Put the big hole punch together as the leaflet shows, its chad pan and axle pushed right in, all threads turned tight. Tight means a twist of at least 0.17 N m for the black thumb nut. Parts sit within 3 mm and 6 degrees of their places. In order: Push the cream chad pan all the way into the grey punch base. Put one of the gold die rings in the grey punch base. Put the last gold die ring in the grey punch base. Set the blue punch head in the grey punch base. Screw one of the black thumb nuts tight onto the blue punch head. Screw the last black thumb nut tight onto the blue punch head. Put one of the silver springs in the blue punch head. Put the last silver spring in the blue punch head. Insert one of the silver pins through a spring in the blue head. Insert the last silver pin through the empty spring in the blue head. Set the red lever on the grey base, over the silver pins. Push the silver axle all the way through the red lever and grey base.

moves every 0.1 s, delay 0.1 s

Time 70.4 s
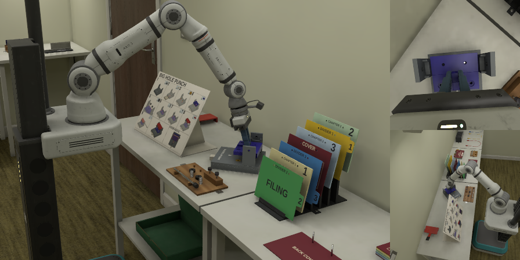C520 R555690729526596492471500404016e480563727

hold
hold
hold
R499497500
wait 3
R499503499
R499508499
R499511500
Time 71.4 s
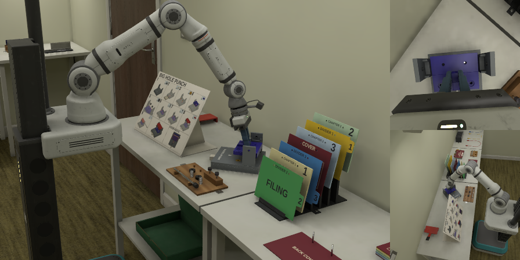C520 R555690729526596492471500404016e480563727

R500510500
R499510500
R500507500
hold
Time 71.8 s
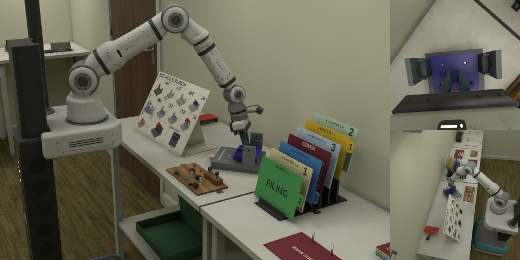C520 R555696729526596492471500404016e482567727

hold
hold
R500498500
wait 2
R500499500500500500511
hold
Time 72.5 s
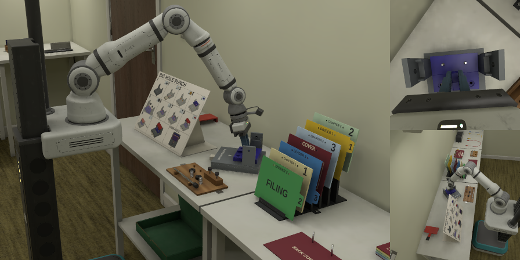C520 R555697729526596492471500404016e483567727

hold
hold
hold
hold
hold
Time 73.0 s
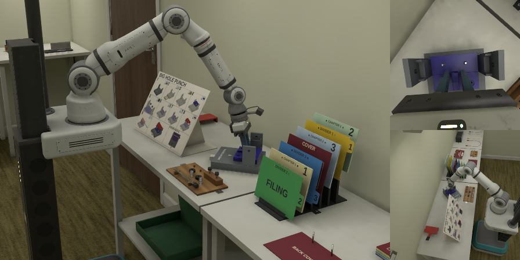C520 R555696729526596492471500404027e483567727

R499488499501501499500
R499476499501503499500
R495471495503509499500
R489476492505515499500
R485484487505518499500
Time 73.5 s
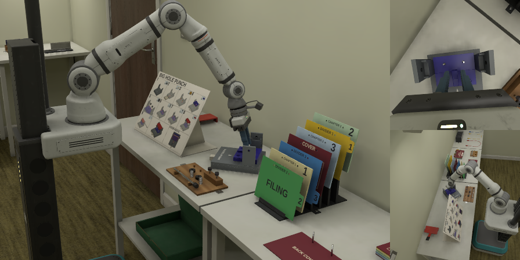C520 R554689728527596492465502406027e480562726

R482489485505519500503
R480494483505519502500
R480496483505519502500
R479499483505518502500
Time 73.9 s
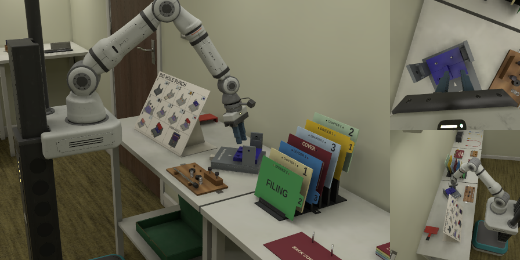C520 R547684723525597493442509419030e475555723

R479500483504518502500
R480501483504519502500
R481501484504519502500
R480502484504519502500
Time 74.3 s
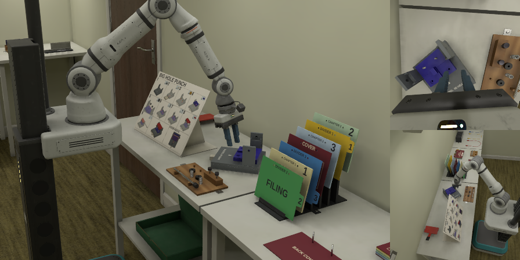C520 R539684716521598494423512437030e472552719

R480502484504519502500
R480502483504519502500
R481502484503519502503
R480504484503519503500
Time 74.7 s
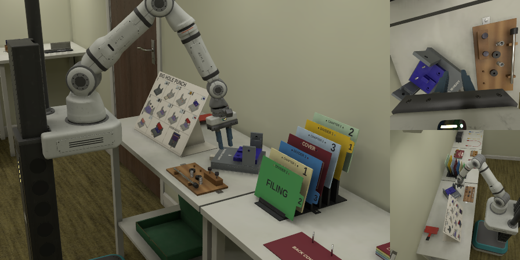C520 R531685709517598495409514461030e470550715

R481504485503518503500
R481504485503519502500
R481504485503519502500
R481505485503519502500
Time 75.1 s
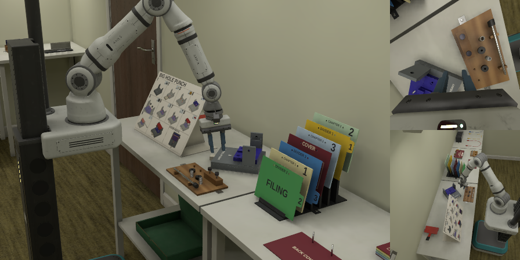C520 R523687703513599495402512487033e469549710

R482505485502519502500
R482506485502519503500
R482506485502519503500
R482508486502519503500
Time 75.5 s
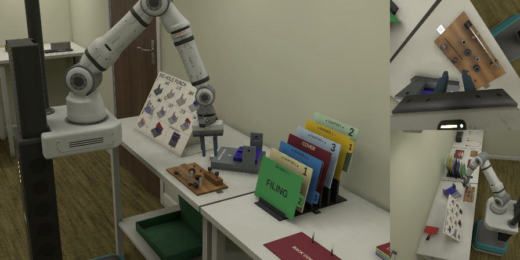C520 R515689697509600496401509514033e468549706

R483509486502519502500
R484511487502519503500
R485514489502518503500
R489518493502515503500
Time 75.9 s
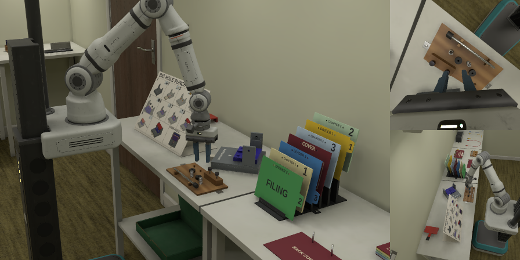C520 R508693691504600498408505540033e468550701

R494519496501511502500
R498514498501506501500
hold
R500500500500500500500
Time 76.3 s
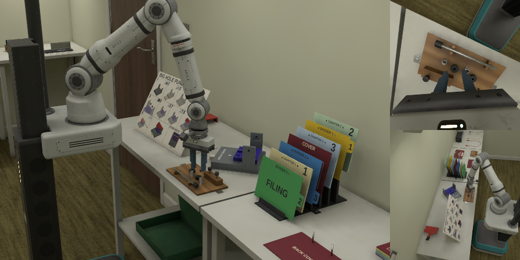C520 R505700689501600500416501555033e472555698

hold
hold
hold
hold
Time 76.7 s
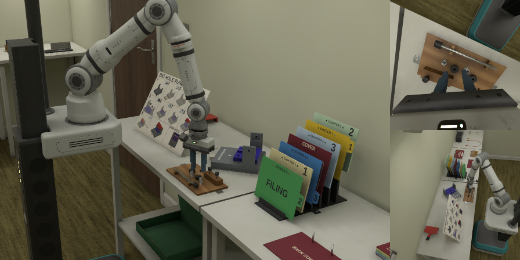C520 R505700689501600500416501555033e472555698

R500508499
R500515499
R500517499
R500513500
R500511500
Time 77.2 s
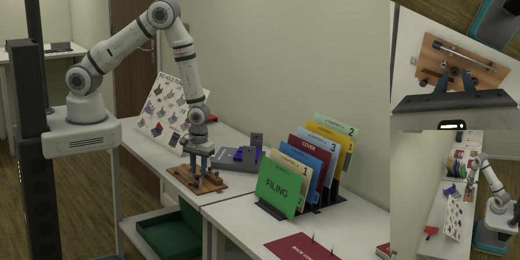C520 R505704689501600500416501555033e475559697

R500510500
R500506500
hold
hold
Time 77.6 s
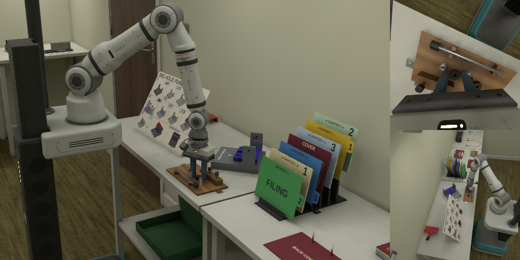C520 R505708689501600500416501555033e477562696

R500500500500500500485
hold
hold
hold
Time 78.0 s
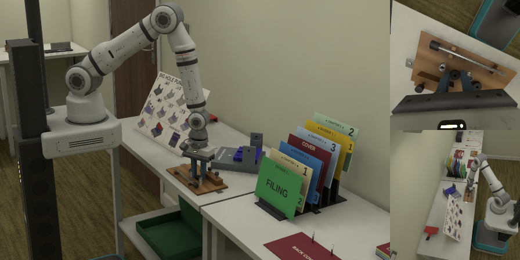C520 R505708689501600500416501555023e477562696

hold
hold
R499500500500500500494
hold
hold
R500500500
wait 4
R501501500
hold
hold
hold
R500489500500499500500
R501476501500496500500
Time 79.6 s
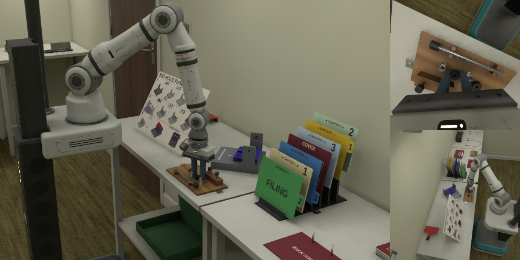C520 R505708689501600500416501555023e477562696

R502460503500491499500
R505452507499487498500
R510452513499483498500
R513458520499482499500
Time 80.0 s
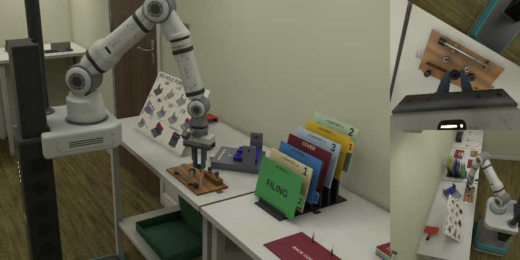C520 R506695690503600499411503545023e469551700

R517470526500481500500
R520481530500481500500
R523492532500481501500
R525498533500481501500
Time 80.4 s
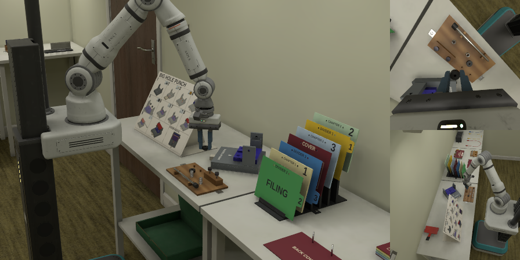C520 R513681700503600499402504520023e463544708

R529501532501481502500
R534502530501481501500
R542502525500481500500
R548502521500482499500
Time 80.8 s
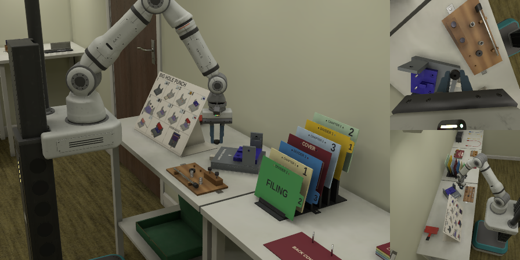C520 R525681713501600500400501494023e468548715

R552502515500483498500
R554504509500485498500
R552510506500485498500
R546517504500486499500
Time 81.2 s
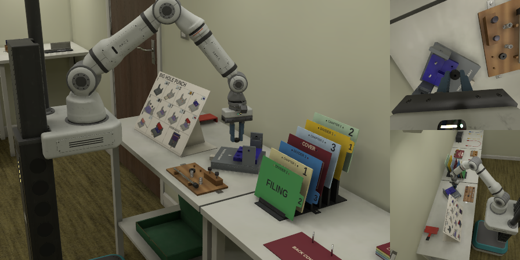C520 R545682719503600499405502470023e477559719

R530523503500490501500
R514524501500494502500
R503516500
hold
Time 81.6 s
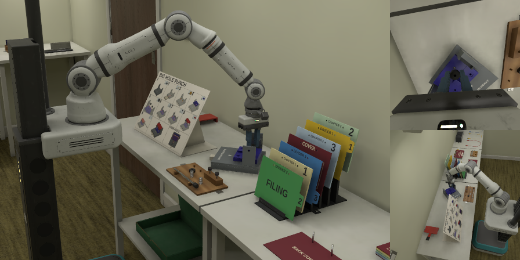C520 R559690720501600500410501456023e486572719

hold
hold
hold
hold
hold
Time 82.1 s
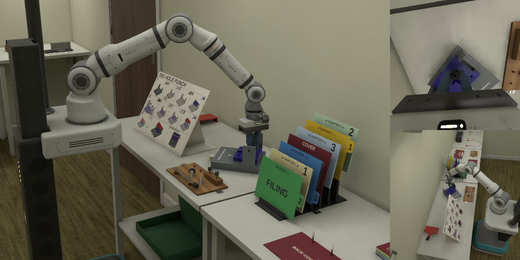C520 R559691720501600500411501455023e487574719

R500504500
R500508500500498500500
R500508499500491500500
R500504499500485500500
R500502500500481500500
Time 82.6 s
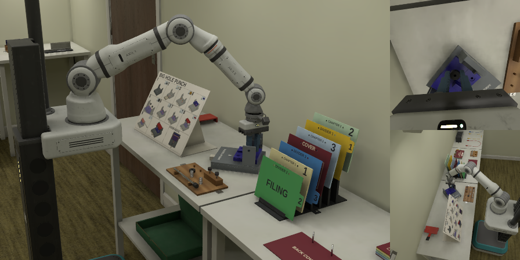C520 R559694720501600500413501451023e488575719

R500502500500481500500
R500503500500481500500
R500503500500482500500
R500503500500488500500
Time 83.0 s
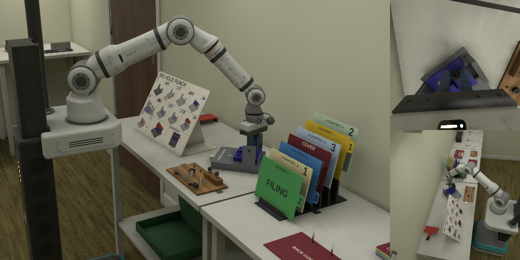C520 R559694720501600500429501430023e488576719

hold
hold
hold
hold
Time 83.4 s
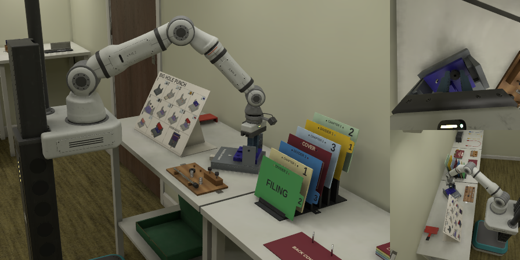C520 R559695720501600500436501423023e488576719

R500502500
R500503500500503500500
R500503500500522500500
R500501500500544500500
R500501500500557500500
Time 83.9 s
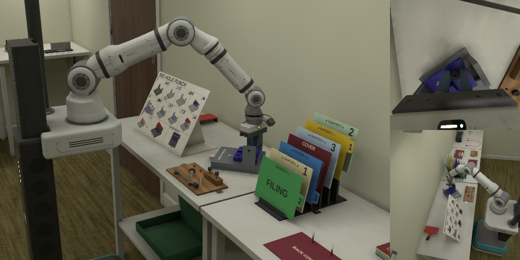C520 R559696720501600500423501436023e488577719

R500501500500559500500
R500501500500559500500
R500501500500560500500
R500501500500560500500
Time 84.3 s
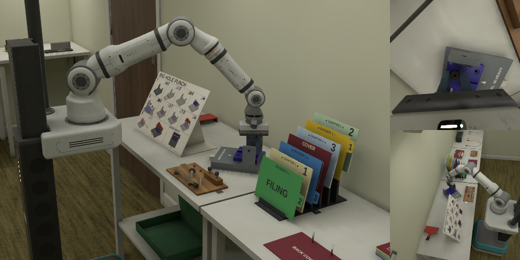C520 R559696720501600500401501513023e488577719

R500501500500560500500
R500501500500559500500
R500501500500559500500
R500501500500559500500
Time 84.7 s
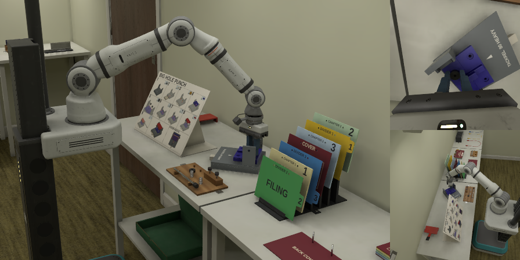C520 R559696720501600500442501582023e488577719

R500501500500560500500
R500501500500560500500
R500501500500560500500
R500501500500559500500
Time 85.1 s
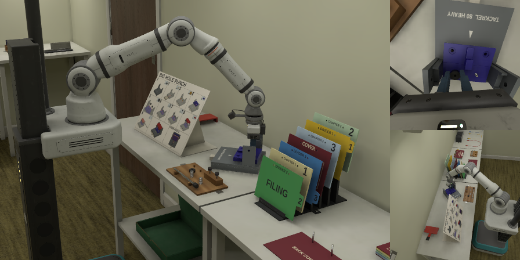C520 R559696720501600500521500598023e488577719

R500501500500559500500
R500501500500560500500
R500501500500560500500
R500501500500560500500
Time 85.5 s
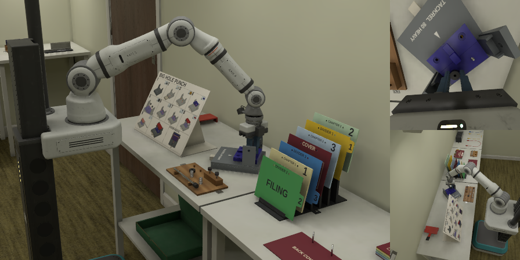C520 R559696720501600500586499551023e488577719

R500501500500559500500
R500501500500559500500
R500501500500560500500
R500501500500560500500
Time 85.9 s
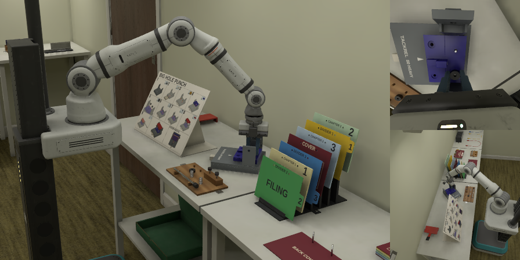C520 R559696720501600500596499472023e488577719

R500501500500560500500
R500501500500559500500
R500501500500556500500
R500501500500537500500
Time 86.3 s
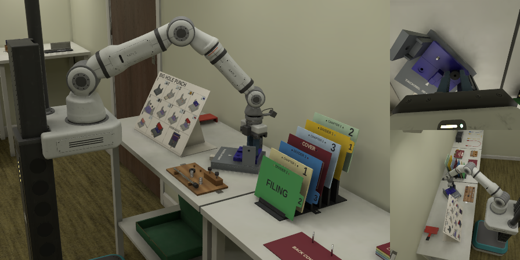C520 R559696720501600500536499407023e488577719

hold
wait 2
R500501500500500500510
R500501500500500500505
hold
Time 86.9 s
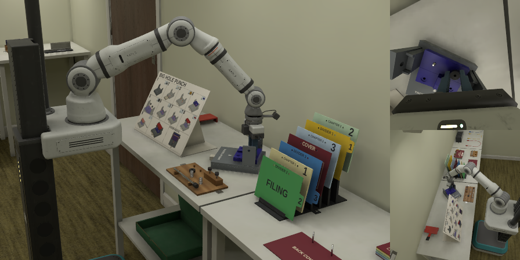C520 R559696720501600500523499403023e488577719

hold
R500499500500488500500
R500499500500468500500
R500500500500451500500
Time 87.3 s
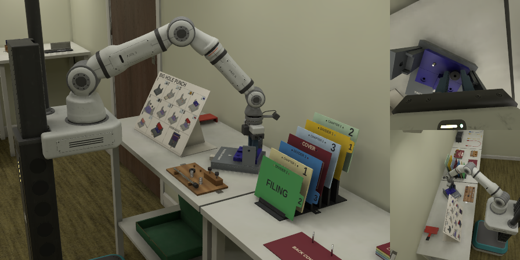C520 R559696720501600500528499404028e489577719

R500500500500445500500
R499500499500444500500
R500499499500444500500
R500500500500444500500
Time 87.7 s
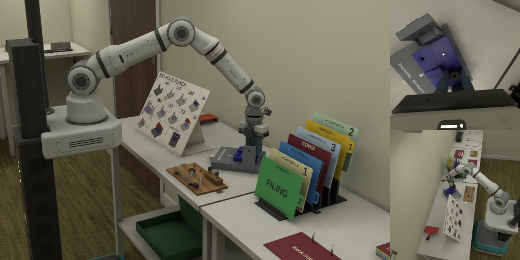C520 R559696720501600500584499446028e489577719

R500500500500444500500
R499500500500443500500
R500499500500443500500
R500499500500444500500
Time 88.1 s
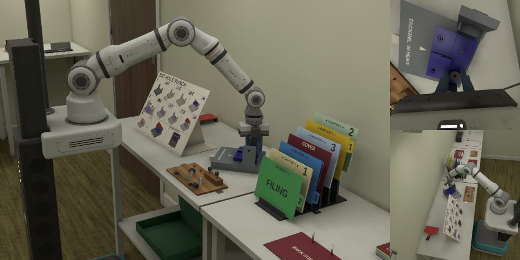C520 R559696720501600499598499522028e488577719

R500500500500444500500
R500500500500444500500
R500500500500444500500
R500500500500444500500
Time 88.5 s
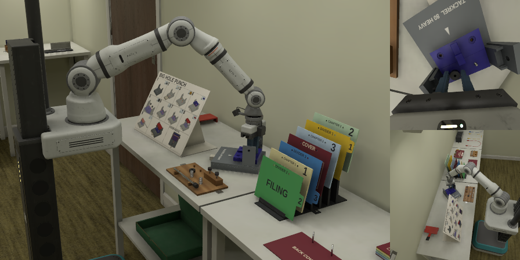C520 R559696720502600500554499584028e488577719

R500500500500444500500
R500500500500444500500
R500499500500444500500
R500499500500444500500
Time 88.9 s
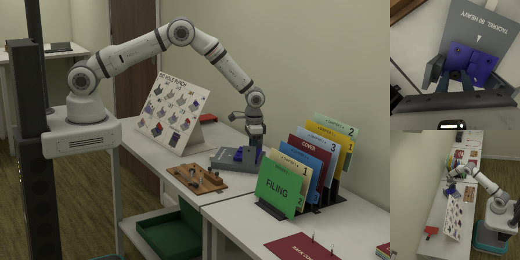C520 R559696720501600500479500598028e488577719

R500499500499444500500
R499500500499443500500
R499500500500443500500
R500500499500444500500
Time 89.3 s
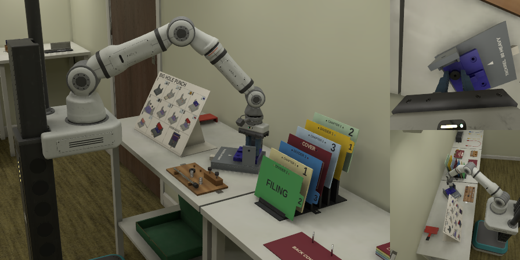C520 R559696720501600499416501554028e488577719

R500500499500444500500
R500500500500444500500
R500500501500444500500
R500500500500444500500
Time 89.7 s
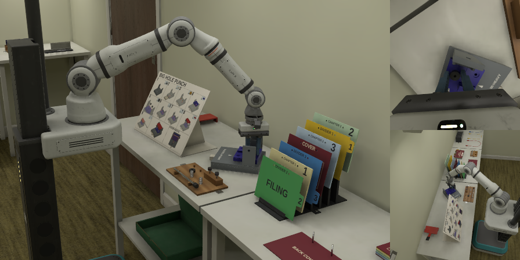C520 R559696720501600500402501478028e488577719

R500500500500444500500
R500499500500456500500
R500499500500476500500
hold
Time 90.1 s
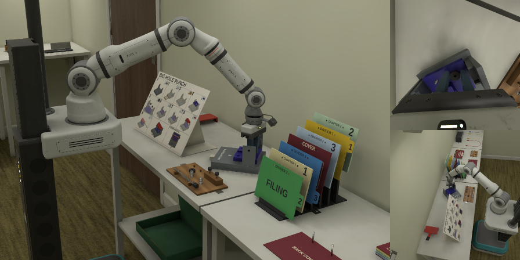C520 R559696720501600500442500419028e489577719

hold
R500500500500501500490
hold
hold
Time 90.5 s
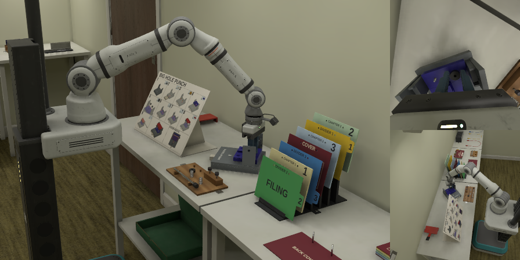C520 R559696720501600500447500415028e489577719

hold
hold
hold
R500500500500511500494
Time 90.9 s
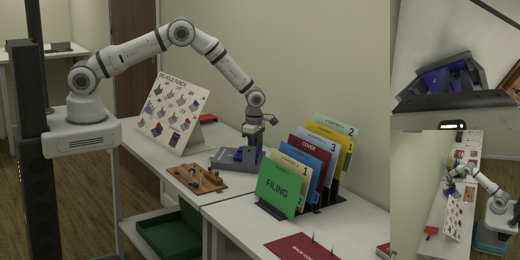C520 R559696720501600499447500415023e489577719

R500500500500532500500
R500500500500549500500
R500500500500556500500
R500500500500556500500
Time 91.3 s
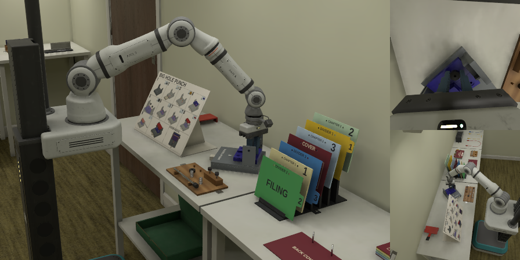C520 R559696720501600500414501449023e489577719

R500500500500556500500
R500500500500556499500
R500500500500556499500
R500500500500556500500
